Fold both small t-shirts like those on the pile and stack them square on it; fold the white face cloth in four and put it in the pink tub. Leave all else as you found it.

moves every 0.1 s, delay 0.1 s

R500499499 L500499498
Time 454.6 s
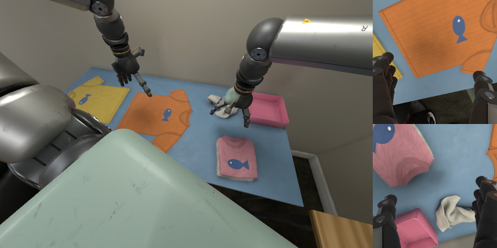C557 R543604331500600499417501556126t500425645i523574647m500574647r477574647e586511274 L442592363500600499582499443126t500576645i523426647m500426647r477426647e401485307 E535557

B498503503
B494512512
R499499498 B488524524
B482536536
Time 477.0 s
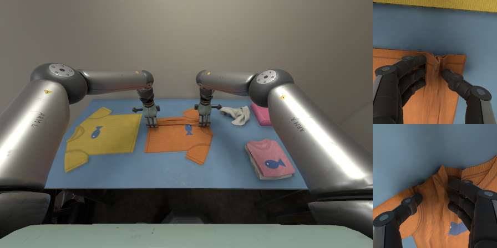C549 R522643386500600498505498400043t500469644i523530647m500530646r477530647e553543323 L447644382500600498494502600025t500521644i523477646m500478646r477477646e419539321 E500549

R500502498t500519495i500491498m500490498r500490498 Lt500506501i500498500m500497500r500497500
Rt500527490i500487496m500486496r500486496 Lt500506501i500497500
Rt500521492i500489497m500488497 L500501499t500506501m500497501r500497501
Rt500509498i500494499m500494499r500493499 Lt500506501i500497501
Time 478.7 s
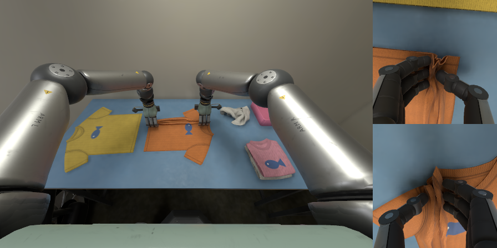C549 R522643385500600498505498400024t500480644i523522646m500521646r477521646e553543322 L447644381500600498494502600005t500508638i523486643m500485643r477486643e419539320 E500549

R501502498t500492502i500503500m500503501r500503501 L500501499t500504504m500501502r500500502
Rt500493502m500502501r500502501 Lt500506504i500499502m500500501r500499502
Rt500496501i500501500 L500502499t500505503m500500501
Rt500503500i500497500m500498500r500498500 Lt500505502
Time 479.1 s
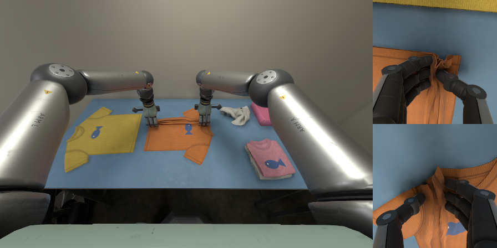C549 R522642386500600498505498400031t500475645i523524647m500524647r477524647e553543323 L447644382500600498494502600008t500511642i523487645m500486645r477487645e419539320 E500549

Rt500508498i500495499m500496499r500496499 Lt500504502i500498501m500499501r500499501
R500502498t500510498i500494499m500495499r500495499 Lt500504502
Lt500504502r500498501
R501502498t500511497i500494499m500494499r500494499 Li500498501m500499501r500498501
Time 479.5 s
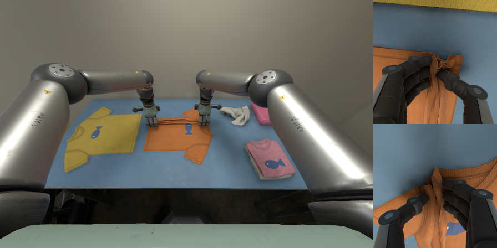C549 R522643386500600498505498400021t500481643i523520646m500520646r477520646e553543323 L447644382500600498494502600011t500514643i523487645m500485645r477487645e419539320 E500549

Rt500510497i500493499m500493499r500493499 L500502498t500505501i500496501m500497501r500496501
Rt500506498i500495499m500495499r500495499 Lt500507502i500494501m500496501r500494501
Rt500501500m500497500 L500502499i500494501m500495501r500494501
R500502499t500498502i500499501r500499501 Lt500506502i500495501m500495501r500494501
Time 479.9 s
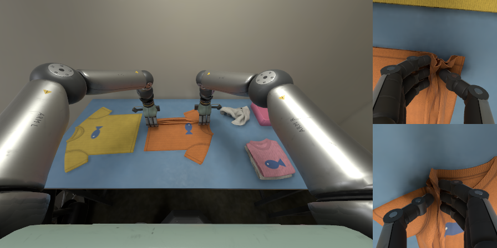C549 R522643385500600497505497400008t500490641i523514645m500515645r477515645e553543323 L447644382500600498494502600015t500517644i523484646m500484646r477484646e419539320 E500549

Rt500496502i500501501m500500501r500501501 L500502498t500506502i500496501m500496501
Rt500496502 Lt500506502m500496501r500496501
Lt500506502i500497501
Rt500497502m500501501r500501501 Lt500500501i500502501m500502501r500502501
Rt500496502i500501501 Lt500494498i500503499m500504499r500503499
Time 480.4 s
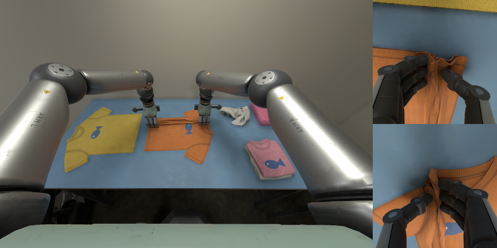C549 R522643386500600497505497400010t500487643i523514646m500515645r477515645e552544323 L447643382500600498494502600023t500520645i523480647m500480647r477480647e419539320 E500549

Rt500495502i500502501m500502501r500502501 L500502499t500487495i500507498m500508498r500507498
R501502498 Lt500482493i500510497m500510497r500509497
Rt500499502i500499501m500499501r500499501 Lt500479490i500512496m500512496r500512496
Rt500503500i500498500m500499500r500499500 Lt500482491i500510496m500511496r500511496
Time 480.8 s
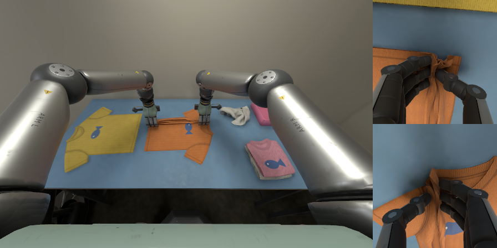C549 R522643385500600498505498400012t500485644i523515646m500515646r477515646e553543322 L447644382500600498494502600004t500508641i523488645m500487645r477487645e419539320 E500549

Rt500509497i500494498m500495499r500495499 L500501498t500488495i500507498m500510497r500507498
R501502498t500514494i500492497m500492497r500492497 Lt500492497i500502500m500509498r500503500
Rt500510496i500494498m500494498r500494498 Lt500495498i500500501m500508498r500501500
Rt500505498i500497499m500496499r500497499 L500502499t500497500i500498502m500507499r500500501
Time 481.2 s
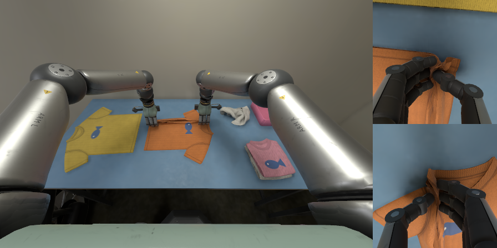C549 R522643385500600498506498400004t500491642i523511645m500513645r477511645e553543322 L447644381500600498494502600002t500505640i523494643m500486646r477492644e419539320 E500549

Rt500509496i500495498m500493498r500496499 Lt500491496i500502500m500510497r500503499
R501502498t500513494i500493497m500491497r500494498 Lr500504499
Ri500493498 Lt500491496i500503499m500511497
L500502498t500492496m500510497
Rt500518490i500491497m500487496r500491497 Lt500485492i500506497m500514495r500507497
Rt500520489i500490496m500486495r500490496 Lt500483490i500507497m500516494r500508497
Lt500482490r500508497
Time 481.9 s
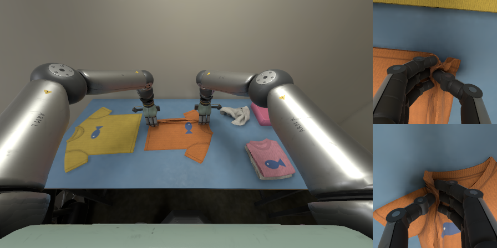C549 R522643385500600498505498400003t500492642i523507645m500513646r477508644e553543323 L447644382500600498494502600002t500505641i523495643m500486646r477493644e419539320 E500549

Rt500520488i500491496r500491496
Rm500485495 Li500504499m500517494r500507497
L500501498
Lr500507497
Lt500482490
Lr500507497
Li500503499m500518494
Lt500482489m500519493r500508497
R501501498 L499501499
R501499498 L499498499
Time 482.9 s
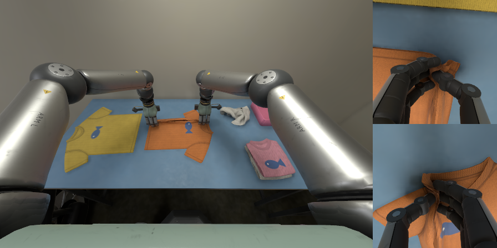C549 R522643385500600498506498400003t500492642i523506644m500513646r477507644e553543323 L447643381500600498494502600001t500504641i523500642m500485647r477495644e419538320 E500549

R501495499t500520488 L500494499e498504500
R501491499501501500500 L500491499501501500500t500482489i500503499e499504500
R500488498i500493497 L499488498t500482489
R501486498 L500486498
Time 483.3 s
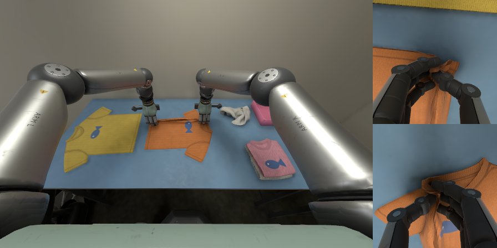C549 R522640385500600498505498400002t500494642i523503643m500514646r477507644e554541322 L447641381500600498495502600001t500504641i523501642m500485647r477496644e418538319 E500549

R502485498t500519489 L500485499m500520493
R501485498501500500500 L500485499t500482489
R501484499m500484494r500491497 L500484500501500500500r500508496
R501484499t500519489 L500483499
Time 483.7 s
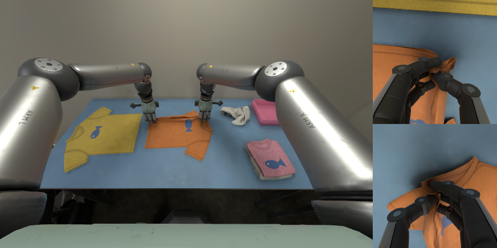C549 R522634385500600499505499400002t500494642i523502643m500514647r477507644e555537322 L447635381500600499495501600001t500503641i523502642m500485648r477496644e417535319 E500549

R501484498501501500500i500495498 L500483499
R501483498t500520489m500483494r500491496 L500483500t500481489m500521492
R501483499 L501483500501501500500
R501483499502500500500t500520488i500495498m500482493 L500483500503501500500i500502499
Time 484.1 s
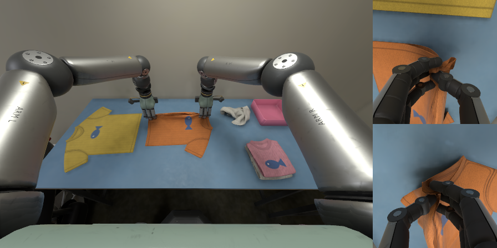C549 R522627385500600500504500400002t500494642i523501643m500514647r477506645e557533321 L447628382500600499495501600001t500503641i523502642m500485648r477496644e416531318 E500549

R501483500504500500500t500520488r500490496 L500483500504500500500t500481488r500509496
R501481500504501500500 L501481501503500500500
R501480501503501500500 L500480502503500500500i500502499
R501480502503500500500i500496498r500490495 L500479503504500500500
